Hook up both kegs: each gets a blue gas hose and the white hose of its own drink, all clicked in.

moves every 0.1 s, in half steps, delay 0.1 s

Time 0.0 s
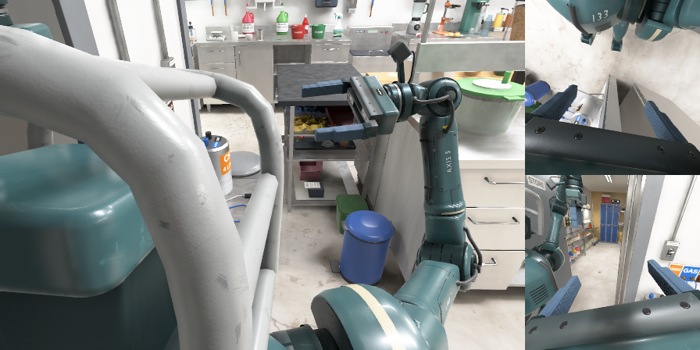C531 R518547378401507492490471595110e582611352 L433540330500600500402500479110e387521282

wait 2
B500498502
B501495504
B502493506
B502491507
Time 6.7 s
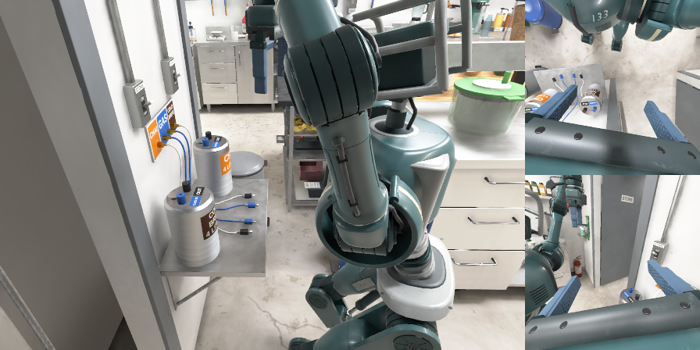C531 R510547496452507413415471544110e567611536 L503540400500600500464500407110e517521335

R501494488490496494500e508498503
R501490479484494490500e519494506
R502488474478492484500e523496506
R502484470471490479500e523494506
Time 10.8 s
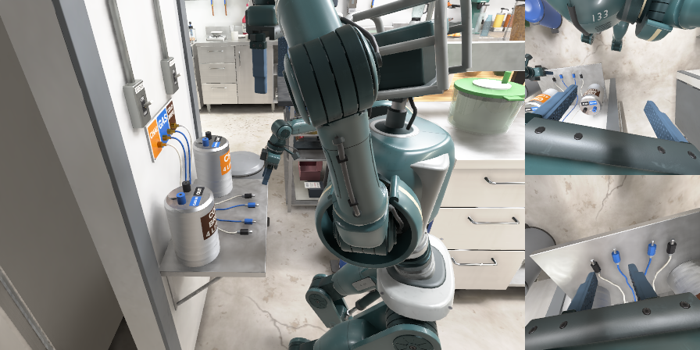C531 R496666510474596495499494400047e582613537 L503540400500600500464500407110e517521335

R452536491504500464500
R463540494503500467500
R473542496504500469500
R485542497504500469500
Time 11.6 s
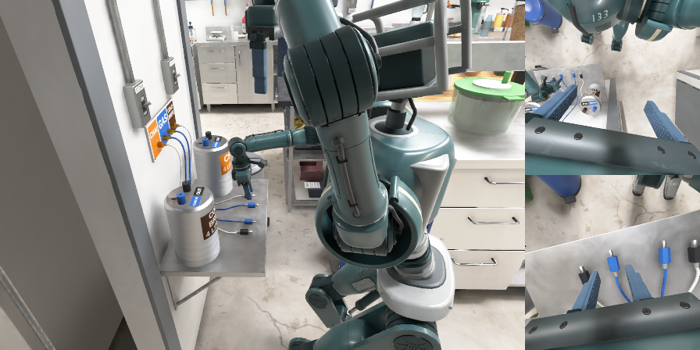C531 R483682507519598499497499400042e546622523 L503540400500600500464500407110e517521335

hold
hold
R502510499
R504520498
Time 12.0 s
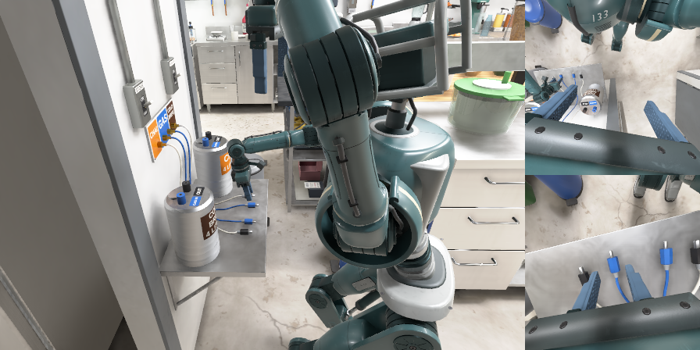C531 R483683507520598499497500400042e545622522 L503540400500600500464500407110e517521335

R504536498
R502548499500498500500
R502548499
R500538500
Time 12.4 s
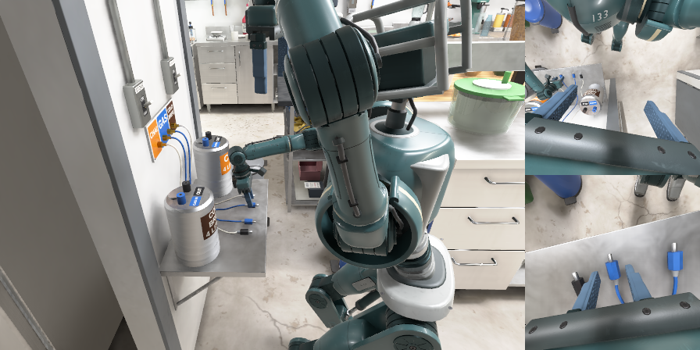C531 R484691507521598499498500400042e546625521 L503540400500600500464500407110e517521335

R500524500
R500514500
hold
hold
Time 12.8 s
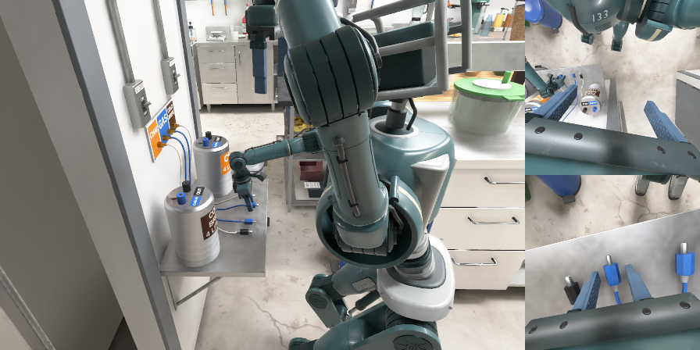C531 R484695507521598499498500400042e545627519 L503540400500600500464500407110e517521335

hold
R500502500500500500460
R500502500500500500460
R500502500500500500460
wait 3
R502502499500500500466
hold
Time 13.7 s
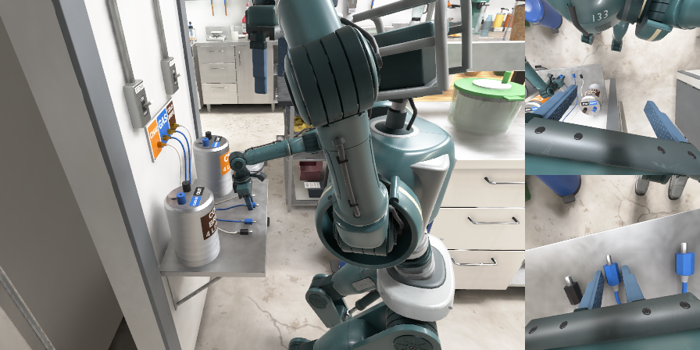C531 R484695507520598499498500400025e545627519 L503540400500600500464500407110e517521335

R500502500
hold
R500496500
R500484500
R498460501501502506500
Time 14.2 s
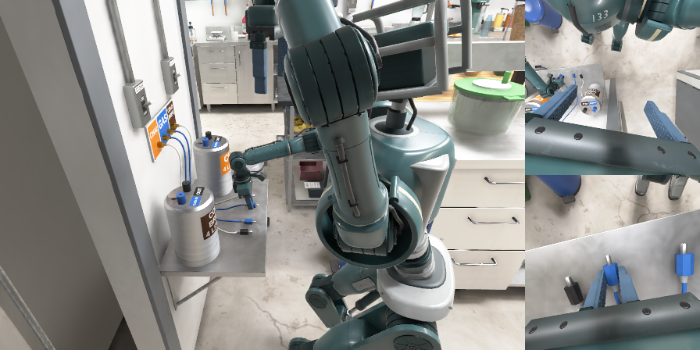C531 R484695507521598499498500400020e545627519 L503541400500600500464500407110e517521335

R497432504504504516500e526472534
R497412506506504524500e537464541
R495402507506506529500e544464540
R490396512505506531500
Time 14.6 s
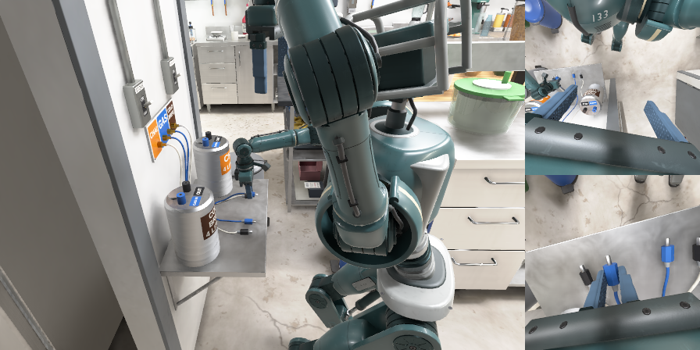C531 R483682508510600502496502400020e551622525 L503540400500600500464500407110e517521335

R489394513506506533500
R485396515507506535500
R481400519507506535500
R477404521507506535500
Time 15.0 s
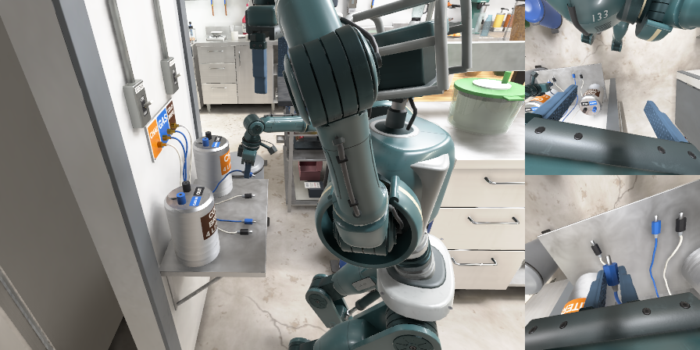C531 R480657511482598507490506401020e559615532 L503540400500600500464500407110e517521335

R474410523507506535500
R470418525507506535500
R466424525507506535500
R463432524508506537500
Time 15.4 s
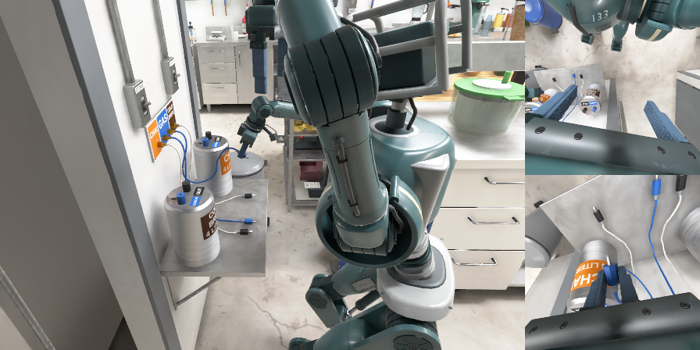C531 R474638516458590514483507402020e564610535 L503540400500600500464500407110e517521335

R459442526508506537500e512490505
R456450528507506535500e512492505
R453456527507506535500
R450466526508506537500
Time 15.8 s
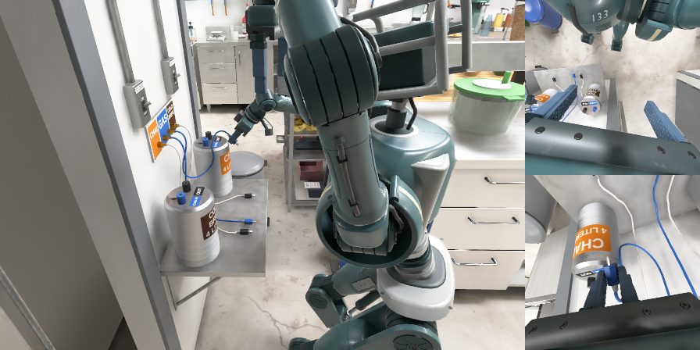C531 R465625522437575521477507403020e567608536 L503540400500600500464500407110e517521335

R449474527508506537500
R447480528508506537500
R446484526508506537500
R446492526507506535500
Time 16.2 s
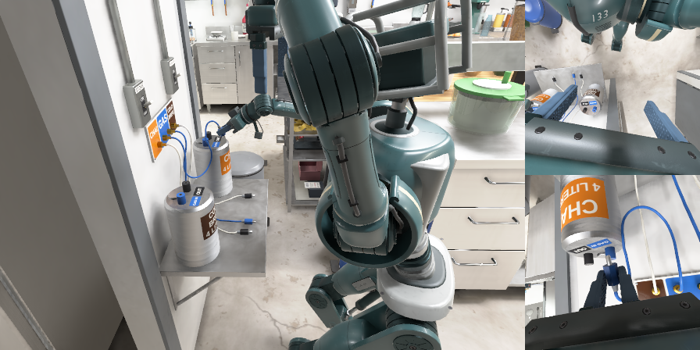C531 R454620527420554528471506405020e566610535 L503540400500600500464500407110e517521335

R447496523507506535500
R450500521507506535500
R456502519506506533500
R464504514505506527500
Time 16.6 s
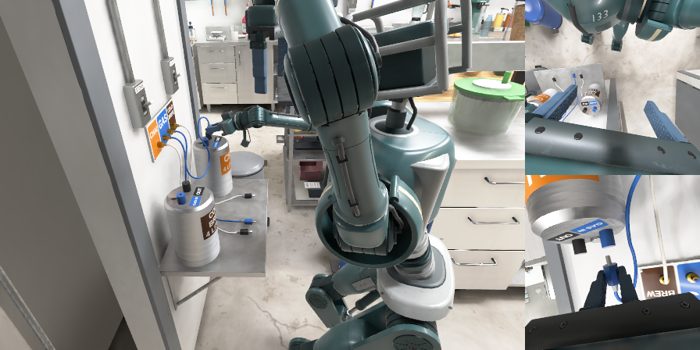C531 R442619532411531533466502406020e563618532 L503540400500600500464500407110e517521335

R478504509505504518500
R489500506503502510500
hold
hold
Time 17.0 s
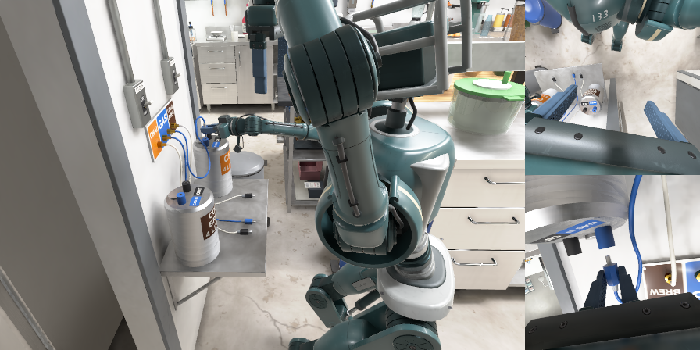C531 R438620534409519536463500407020e561624529 L503540400500600500464500407110e517521335

hold
R497502499
R493504499
R493506499
R496506500
R498508501
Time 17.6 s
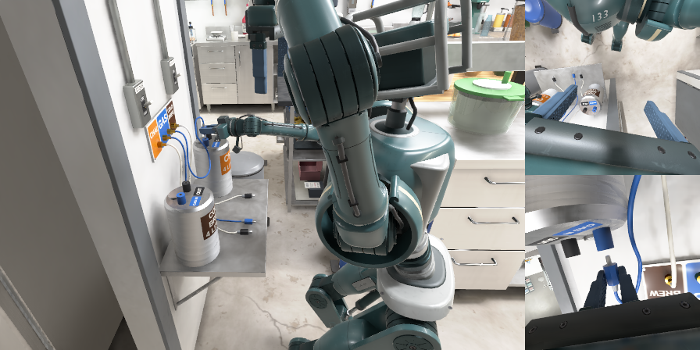C531 R437620534409519536463500407020e560624528 L503540400500600500464500407110e517521335

R498508501
R500510500
R500510500e501498502
R500510500
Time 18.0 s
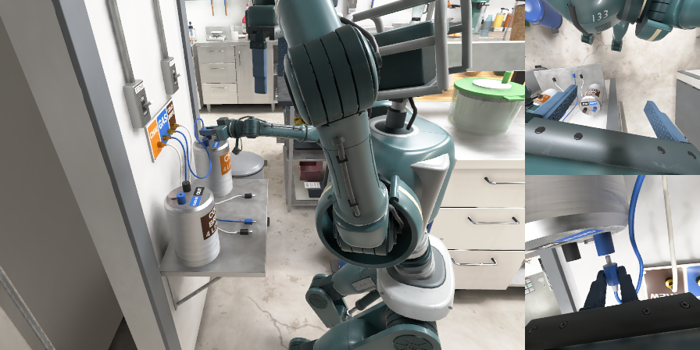C531 R437622534409519536463500407020e560625528 L503540400500600500464500407110e517521335

R500510500
hold
hold
hold
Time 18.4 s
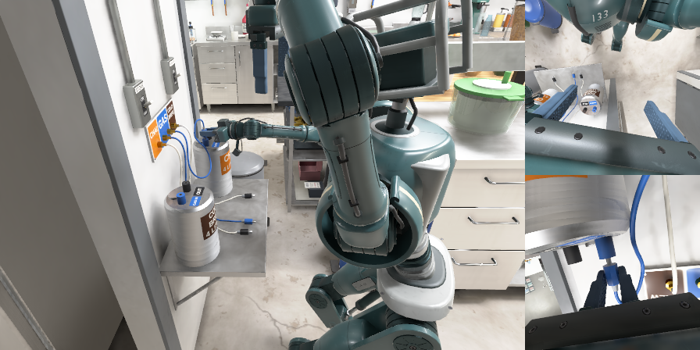C531 R437623534409519536463500407020e560625528 L503540400500600500464500407110e517521335

R498516501498500496500
R497526499497500495500
R496536500496500493500
R496544500497500490500
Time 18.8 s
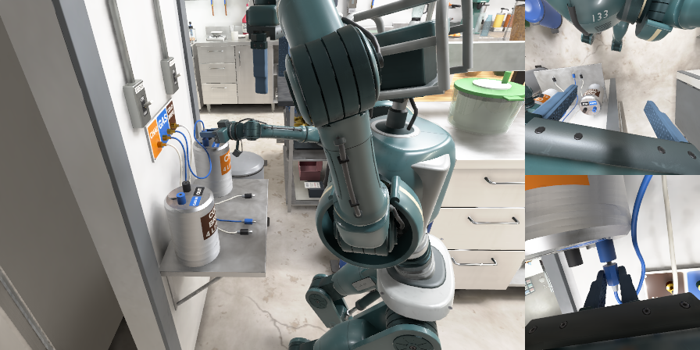C531 R437625534409520536463500407020e560625528 L503540399500600500464500407110e517521335

R496556500496500488500
R494564501494500488500
R494560501494500488500
R494564501
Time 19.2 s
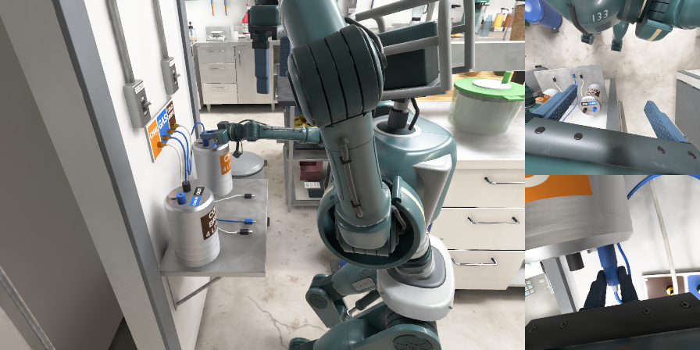C531 R437626534409521536463500407020e560626527 L504540399500600500464500407110e517521335

hold
R494562501
R496544500494500489500
R496526500497500495500
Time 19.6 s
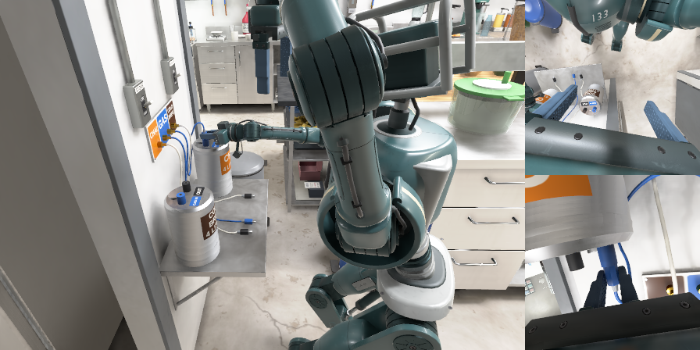C531 R437626534409520536463500407020e560626527 L504540399500600500464500407110e517521334

R497506499499500498500
R497492499501500502500
R497488499
hold
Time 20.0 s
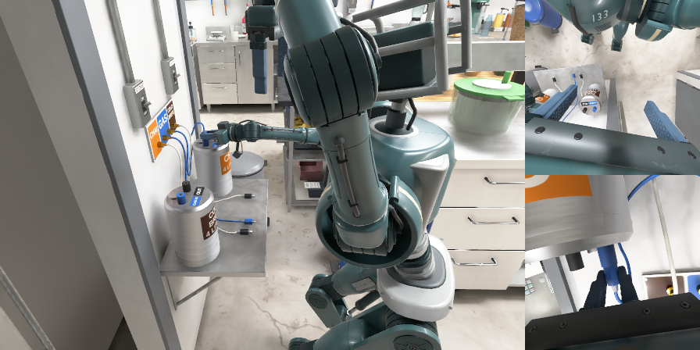C531 R437626534409520536463500407020e560627527 L503541400500600500464500407110e517521335

R497492499
R497498499500498500500
hold
hold
R497498499500500500522
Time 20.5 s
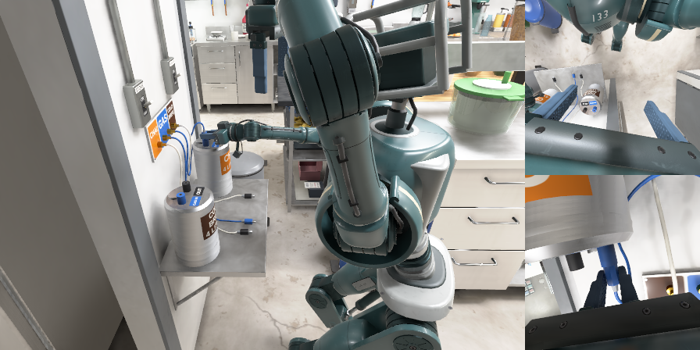C531 R437626534409521536463500407020e560626527 L503540400500600500464500407110e517521335

hold
hold
hold
R502502499
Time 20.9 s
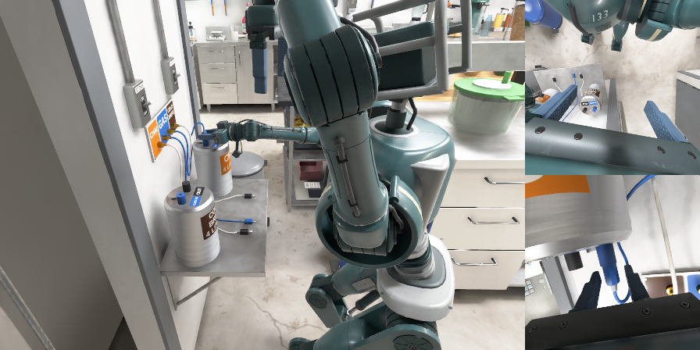C531 R436626534409521536463500407042e560626527 L503540400500600500464500407110e517521335

R508502498498500496500
R515500494498498492500e512480514
R528500490496496484500
R542502485494496476500
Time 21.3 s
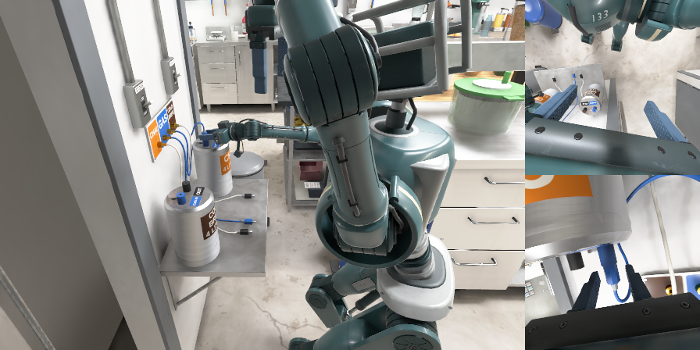C531 R438626533409524535464500407042e561624529 L503540400500600500464500407110e517521335

R552504479494494467500
R558508477493492465500
R558512477493492465500
R557514479492494463500
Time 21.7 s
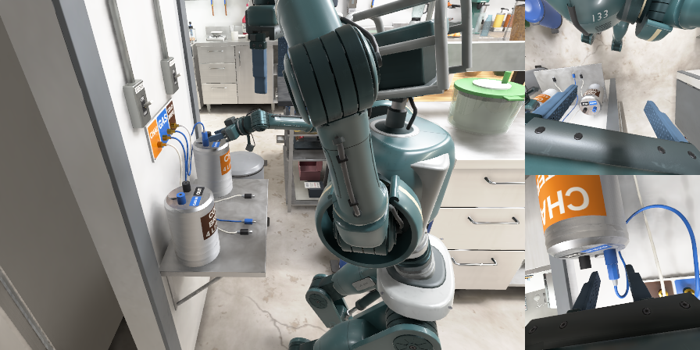C531 R449627529415544530468504405042e566616534 L503540400500600500464500407110e517521335

R553516481492494463500
R552522482492494463500
R551528485493494465500
R547532487493494465500
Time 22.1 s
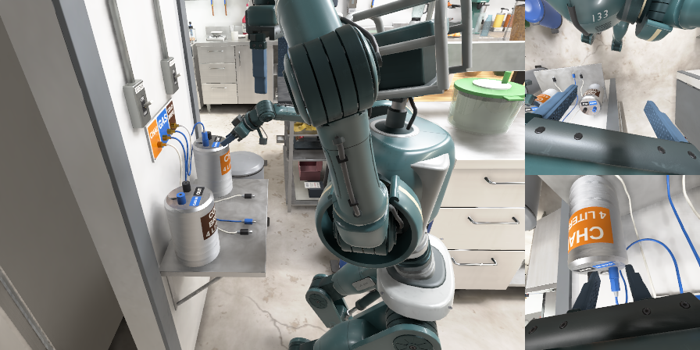C531 R460630526427564524473506404042e569611536 L503540400500600500464500407110e517521335

R543538491490494464500
R537544492490492464500
R533550494493492465500
R528556497493494465500e482500496
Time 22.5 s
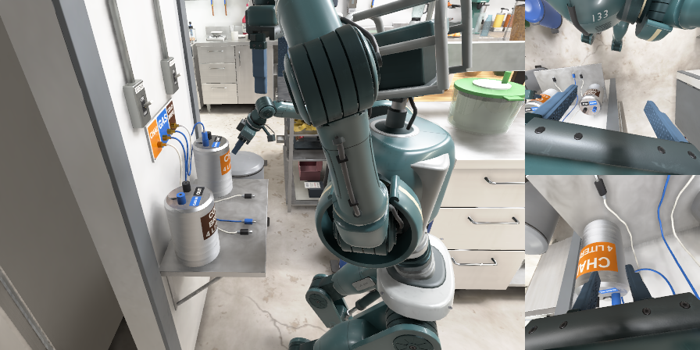C531 R471639523448584515481506402042e569610536 L503540400500600500464500407110e517521335

R525564500493494465500e477502494
R522568502493494465500
R517574502493494465500
R514580502493494465500
